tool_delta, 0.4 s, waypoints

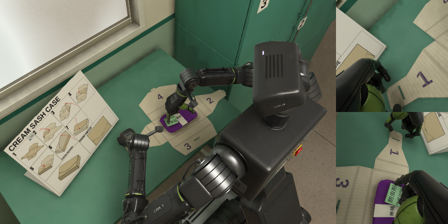R 50 1149 748, 32 95 2, -92 32 -21, 72, tips 15 -12 123, 16 106 124, 6 44 74, -10 40 66, -21 39 59. L -153 1200 633, 2 100 0, 57 -1 -82, 30, tips 16 -15 113, 16 -78 113, 6 -43 74, -10 -40 66, -21 -39 59. Base. Camera 2028, 0 83 56, 100 0 0

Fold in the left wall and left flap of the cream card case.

R502538514508489486501t500500500i500500500m500500500r500500500l500500500 L497498508501500500505t499503498i499497499m500500501r500500501l500500501 B500500500
